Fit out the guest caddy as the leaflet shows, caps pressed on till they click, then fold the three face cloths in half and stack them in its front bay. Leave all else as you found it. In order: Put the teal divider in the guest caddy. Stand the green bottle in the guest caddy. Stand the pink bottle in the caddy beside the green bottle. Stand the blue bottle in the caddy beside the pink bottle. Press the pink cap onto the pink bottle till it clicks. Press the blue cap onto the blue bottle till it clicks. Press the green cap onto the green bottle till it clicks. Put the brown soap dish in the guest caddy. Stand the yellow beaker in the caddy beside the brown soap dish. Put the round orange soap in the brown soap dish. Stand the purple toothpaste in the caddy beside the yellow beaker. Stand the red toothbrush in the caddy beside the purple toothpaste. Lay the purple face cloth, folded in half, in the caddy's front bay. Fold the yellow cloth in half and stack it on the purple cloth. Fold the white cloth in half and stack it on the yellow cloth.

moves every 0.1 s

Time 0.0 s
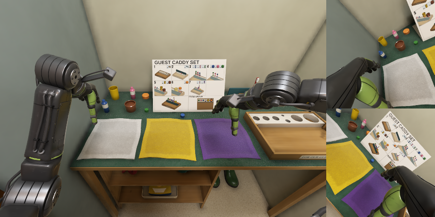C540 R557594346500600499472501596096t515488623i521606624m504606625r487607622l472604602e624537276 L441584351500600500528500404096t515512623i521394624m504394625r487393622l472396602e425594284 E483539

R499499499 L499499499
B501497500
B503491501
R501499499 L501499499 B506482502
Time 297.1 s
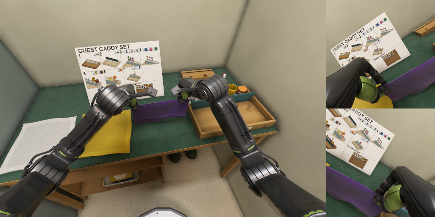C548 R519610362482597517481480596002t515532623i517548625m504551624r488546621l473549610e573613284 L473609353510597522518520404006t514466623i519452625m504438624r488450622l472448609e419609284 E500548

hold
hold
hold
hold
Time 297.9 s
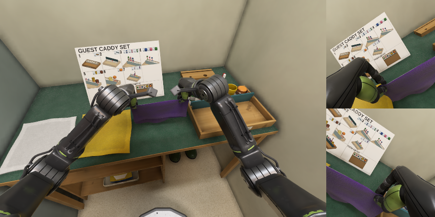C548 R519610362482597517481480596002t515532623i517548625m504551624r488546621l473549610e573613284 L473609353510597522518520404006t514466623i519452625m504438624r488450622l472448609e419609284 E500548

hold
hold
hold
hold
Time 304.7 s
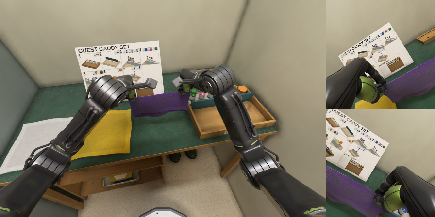C548 R519599362482596523482474595002t515532623i517548625m504551624r488546621l473549610e572610288 L473597353509596528518526405006t514466623i519452625m504438624r488450622l472448609e420605288 E500548

L500496499
hold
hold
hold
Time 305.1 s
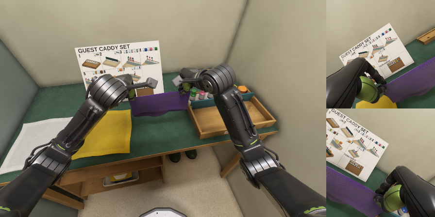C548 R519598362482596522482474595002t515532623i517548625m504551624r488546621l473549610e572609288 L473597353509596528518526405006t514466623i519452625m504438624r488450622l472448609e420605289 E500548

hold
hold
B500498498
B501490486
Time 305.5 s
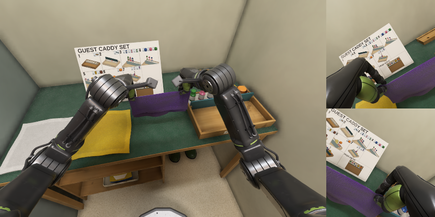C548 R520598362482596522482474595002t515532623i517548625m504551624r488546621l473549610e572609288 L474597353509596528518526405006t514466623i519452625m504438624r488450622l472448609e420605289 E500548

B502478468
B502466452
B502460443
B502459442
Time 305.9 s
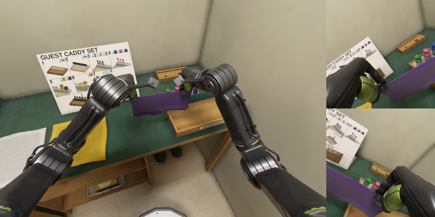C548 R520599362481596522482474595002t514532623i517548625m504551624r488546621l473549610e569609289 L474597353509596528518526405006t514466623i519452625m504438624r488450622l472448609e417605287 E500548

R499498497 B502465450
B501476466
B501490485
hold
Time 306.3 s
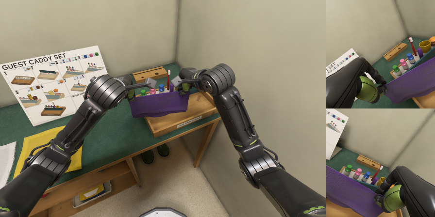C548 R518598362481596523482474595002t514532623i517548625m504551624r488546621l473549610e570609288 L472597353508596528518526405006t514466623i519452625m504438624r488450622l472449609e417605289 E500548

hold
hold
hold
hold
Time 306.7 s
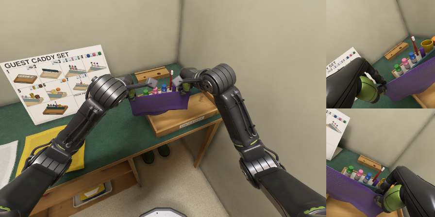C548 R519598362482596522482474595002t514532623i517548625m504551624r488546621l473549610e572609288 L473597353509596528518526405006t514466623i519452625m504438624r488450622l472449609e420605289 E500548

hold
hold
hold
hold
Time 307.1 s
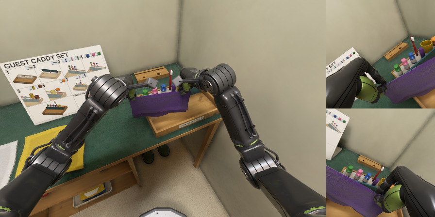C548 R519598362482596522482474595002t514532623i517548625m504551624r488546621l473549610e572609288 L473597353509596528518526405006t514466623i519452625m504438624r488450622l472449609e420605289 E500548

L500499499
hold
hold
hold
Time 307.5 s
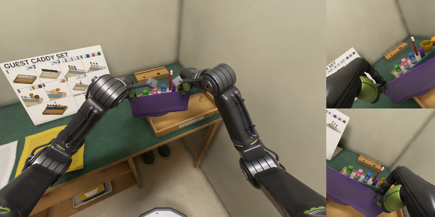C548 R519598362482596522482474595002t514532623i517548625m504551624r488546621l473549610e572609288 L473597353509596528518526405006t514466623i519452625m504438624r488450622l472449609e420605289 E500548

hold
hold
hold
hold
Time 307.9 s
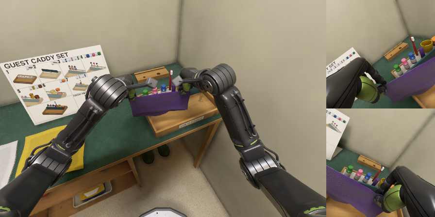C548 R519598362482596522482474595002t514532623i517548625m504551624r488546621l473549610e572609288 L473597353509596528518526405006t514466623i519452625m504438624r488450622l472449609e420605289 E500548

hold
hold
hold
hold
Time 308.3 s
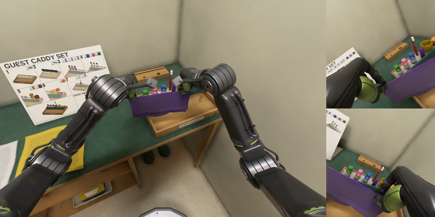C548 R519598362482596522482474595002t514532623i517548625m504551624r488546621l473549610e572609288 L473597353509596528518526405006t514466623i519452625m504438624r488450622l472449609e420605289 E500548

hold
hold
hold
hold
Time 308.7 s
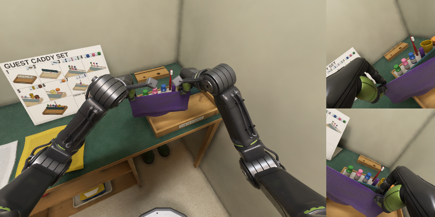C548 R519598362482596522482474595002t514532623i517548625m504551624r488546621l473549610e572609288 L473597353509596528518526405006t514466623i519452625m504438624r488450622l472449609e420605289 E500548

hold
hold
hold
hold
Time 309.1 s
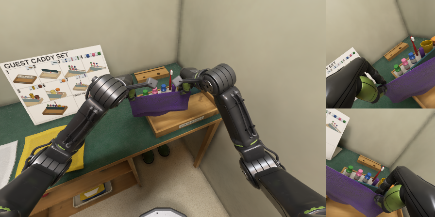C548 R519598362482596522482474595002t514532623i517548625m504551624r488546621l473549610e572609288 L473597353509596528518526405006t514466623i519452625m504438624r488450622l472449609e420605289 E500548

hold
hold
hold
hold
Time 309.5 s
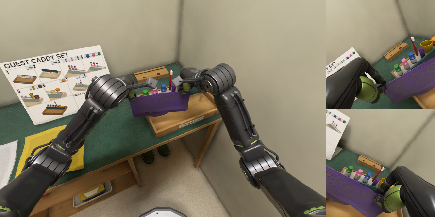C548 R519598362482596522482474595002t514532623i517548625m504551624r488546621l473549610e572609288 L473597353509596528518526405006t514466623i519452625m504438624r488450622l472449609e420605289 E500548

R501499500 L501499500
R503499503500499500500 L503499501500499500500
R506499506 L506499503500498500500
R508498509500498500500 L508499505500498500500
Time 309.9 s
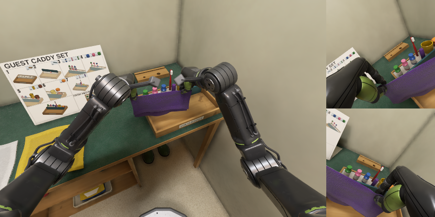C548 R521599364481596522481474595002t514532623i517548625m504551624r488546621l473549610e573609288 L475597355508596528520526405006t514466623i519452625m504438624r488450622l472449609e422605290 E500548

R510499513500497500500 L511499508500497500500
R512499516501496500500 L514499510500496500500
R515499520501495500500 L517499512500495500500
R517499523500494500500 L518499514500495500500
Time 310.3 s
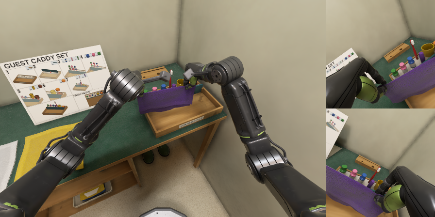C548 R526599372480596521474474593002t514532623i517548625m504551624r488546621l473549610e576606290 L481597360507596528525526407006t514466623i519452625m504438624r488450622l472449609e429603294 E500548

R518498524500494500500 L520499515501495500500
R518498524500495500500 L520499515501494500500
R517499524501495500500 L520499515500494500500
R517499524501495500500 L520500514500494500500
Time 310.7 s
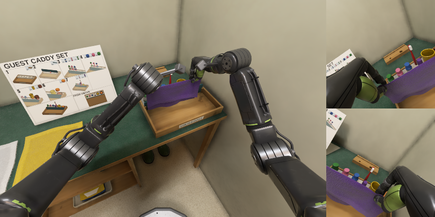C548 R534599383478596519467474591002t515532623i517548625m504550624r488546621l473549610e578600294 L490597367504596528533526409006t514466623i519452625m504438624r488450622l472449609e439600298 E500548

R515500522501495500500 L518500514501494500500
R512500521500495500500 L515502513500495500500
R508503518500496499500 L509504512500497500500
R503505514500498499500 L504506510500498499500
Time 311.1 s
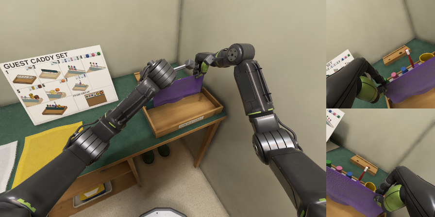C548 R538600391477596517461475589002t515532623i517548625m504550624r488546621l473549610e578594298 L495599372502596528538526411006t514466623i519452625m504438624r488450622l472449609e447597300 E500548

R499508511499499499500 L500508509499499499500
R497508510 L498509509
R497510508499500499500 L496510509499500499500
R496511508498500499500 L495510507498500499500
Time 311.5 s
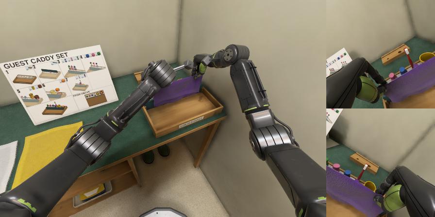C548 R538605395478596515460477589002t515532623i517548625m504550624r488546621l473549610e576592300 L496603376503596527540524411006t514466623i519452625m504438624r488450622l472449609e448597300 E500548

R495509507 L495510506498500499500
R496508505499500499500 L496508506
R497505503 L496506504e497498501
R498502502 L497503501
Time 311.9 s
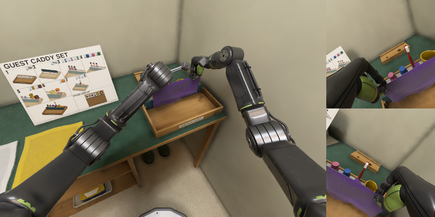C548 R537609398479597513459479589002t515532623i517548625m504550624r488546621l473549610e574591302 L494607379504597525540521411006t514466623i519452625m504438624r488450622l472449609e448598300 E500548

hold
L500499499
hold
hold
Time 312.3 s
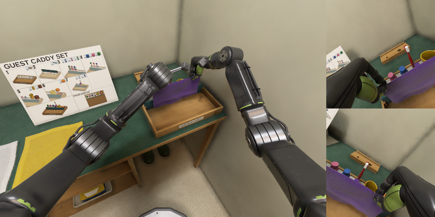C548 R537609399479597513459479589002t515532623i517548625m504550624r488546621l473549610e573591302 L494608379504597525540522411006t514466623i519452625m504438624r488450622l472449609e447597300 E500548

R499499499 L499499499
hold
hold
hold
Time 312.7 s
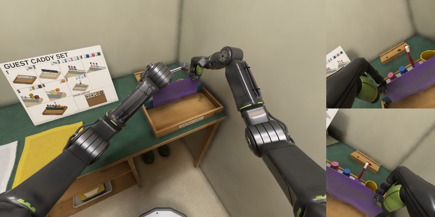C548 R537609399479597513459479589002t515532623i517548625m504550624r488546621l473549610e573591302 L494608379504597525540522411006t514466623i519452625m504438624r488450622l472449609e447597300 E500548

hold
hold
L499499498499500499500
hold
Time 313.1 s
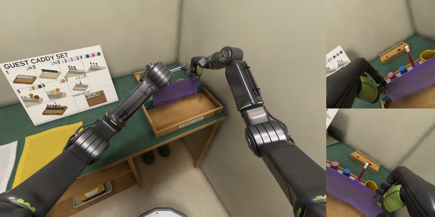C548 R537609399479597513459479589002t515532623i517548625m504550624r488546621l473549610e573591302 L494608379504597525540521411006t514466623i519452625m504438624r488450622l472449609e447598300 E500548

L499498499500500500500
hold
hold
hold
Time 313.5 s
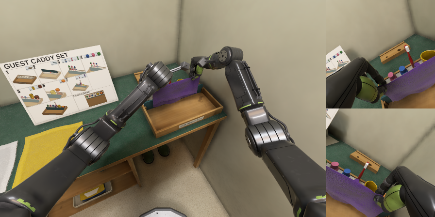C548 R537609399479597513459479589002t515532623i517548625m504550624r488546621l473549610e573591302 L494608379504597524540521411006t514466623i519452625m504438624r488450622l472449609e447597300 E500548

hold
hold
hold
hold
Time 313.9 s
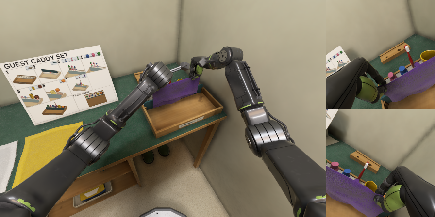C548 R537609399479597513459479589002t515532623i517548625m504550624r488546621l473549610e573591302 L494608379504597524540521411006t514466623i519452625m504438624r488450622l472449609e447597300 E500548

hold
hold
hold
hold
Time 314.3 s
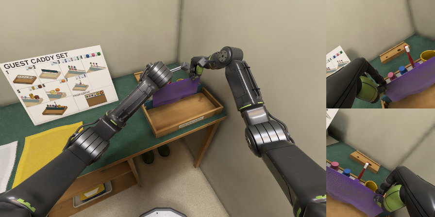C548 R537609399479597513459479589002t515532623i517548625m504550624r488546621l473549610e573591302 L494608379504597524540521411006t514466623i519452625m504438624r488450622l472449609e447597300 E500548

hold
hold
hold
hold
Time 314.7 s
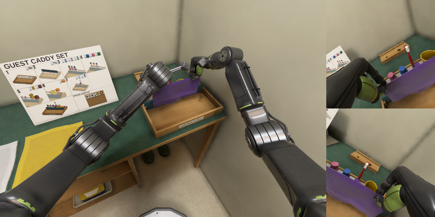C548 R537609399479597513459479589002t515532623i517548625m504550624r488546621l473549610e573591302 L494608379504597524540521411006t514466623i519452625m504438624r488450622l472449609e447597300 E500548

hold
hold
hold
hold
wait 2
